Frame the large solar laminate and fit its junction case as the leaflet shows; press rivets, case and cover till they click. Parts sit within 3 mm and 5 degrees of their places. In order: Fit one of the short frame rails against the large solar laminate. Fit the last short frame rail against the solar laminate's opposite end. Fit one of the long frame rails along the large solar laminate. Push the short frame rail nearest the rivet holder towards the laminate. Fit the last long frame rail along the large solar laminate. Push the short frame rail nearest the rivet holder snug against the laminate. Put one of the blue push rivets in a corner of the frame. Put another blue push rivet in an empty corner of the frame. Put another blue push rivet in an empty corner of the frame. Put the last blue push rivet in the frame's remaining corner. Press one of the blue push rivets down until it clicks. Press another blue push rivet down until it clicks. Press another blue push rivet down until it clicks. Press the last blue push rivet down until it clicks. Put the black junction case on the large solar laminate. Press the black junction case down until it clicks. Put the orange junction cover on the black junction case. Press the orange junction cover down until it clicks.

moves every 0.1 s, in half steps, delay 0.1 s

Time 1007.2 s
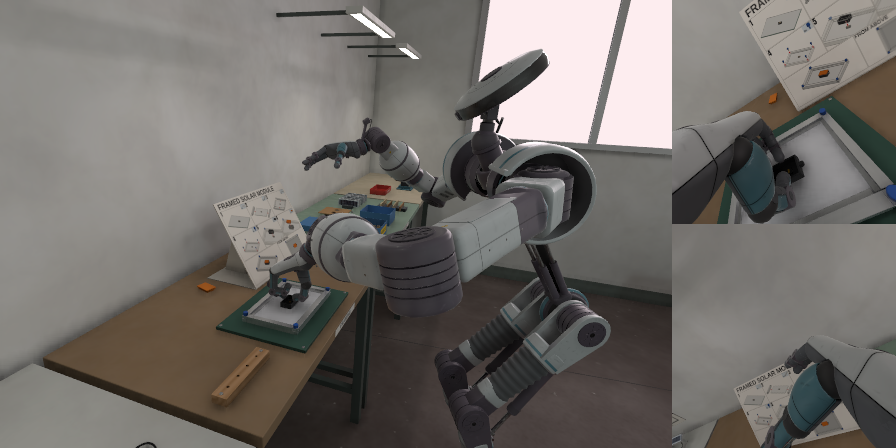C518 R488556602451543424418509557119t521486652i530630654m506630655e618594681 L470637497499600499596501473007t524462633i527423634m508445593e534559382

L502538499t500498500i500501501m500500499
L502540499t501495499i501504500m500500496
L502540499t501491498i501508499
Lt501490498i501508499m500500496
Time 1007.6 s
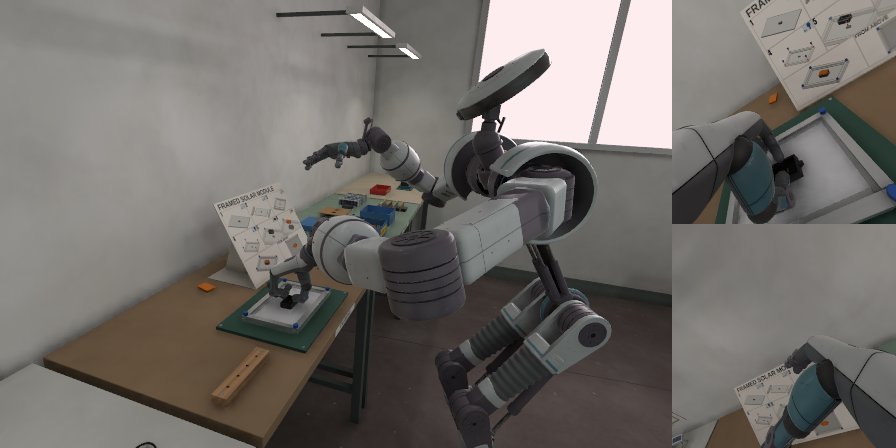C518 R489555602451543424418509557119t521486652i530630654m506630655e618594681 L470638497498600500596502473007t524461631i527423632m509445592e534560382

Lt502491499m500500496
Lm500500496
L503526497t501500502i500500503m500500498
L505508497t500510505i498491505m500500502e498494501
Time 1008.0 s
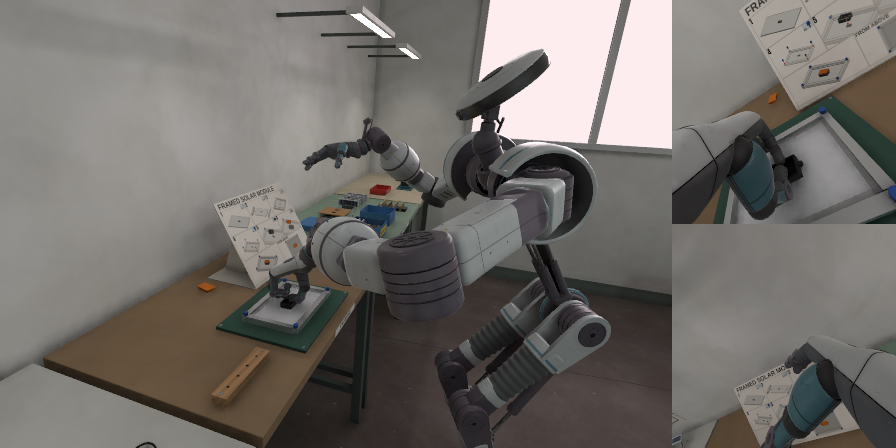C518 R488556602451543424418509557119t521486652i530630654m506630655e618594681 L469639497498600500596502473000t525453628i528430629m509445586e534561382

L505488497498502499500t500519505i497482506m500502505e498482499
L502464499498504501500t500520504i497480505m500500507
L497452497500510506500t500517503i498485502
L493460496500520515500t499507500i499494500
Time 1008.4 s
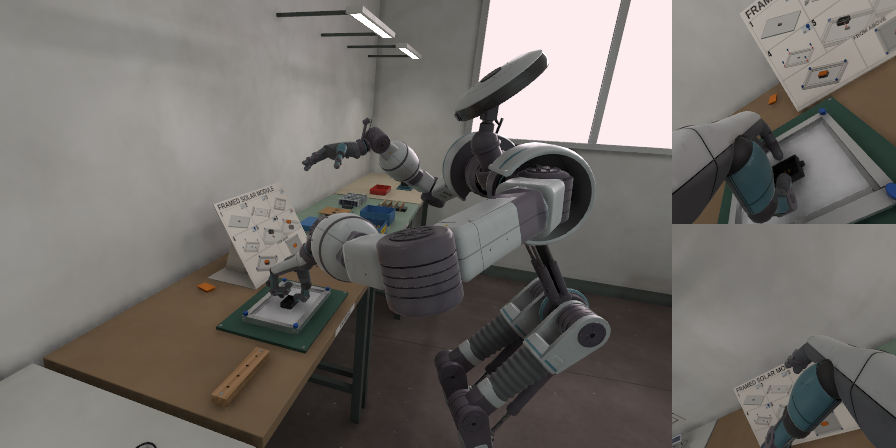C518 R488556602452543424418509557119t521486652i530630654m506630655e618594681 L470636496499600499596501472018t525469633i525414635m509447590e534558381

L492474491501528519500
L490480491501530519500
L490482493501530517500e526488477
L488486492500532515500e523484480
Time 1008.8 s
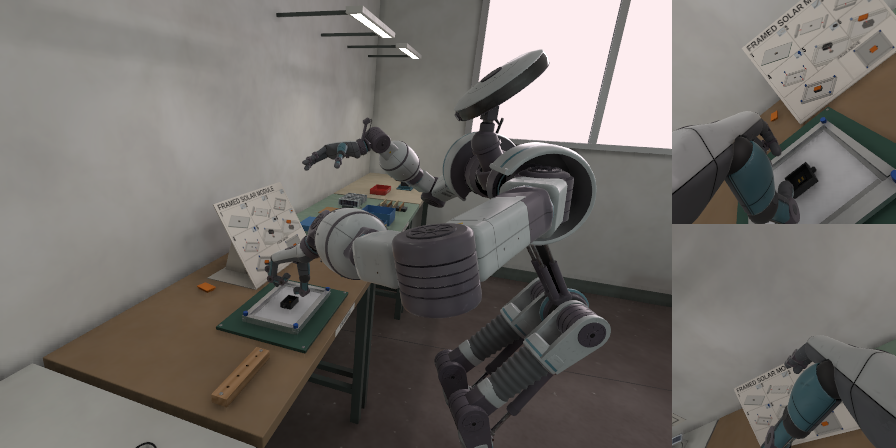C518 R488556602451543424418509557119t521486652i530630654m506630655e618594681 L468628495486599500588513454028t524476633i525408635m509445593e539556376

L486490492498534512500e520480481
L485494489498534508500
L485498489494534505500
L480498490493534504500
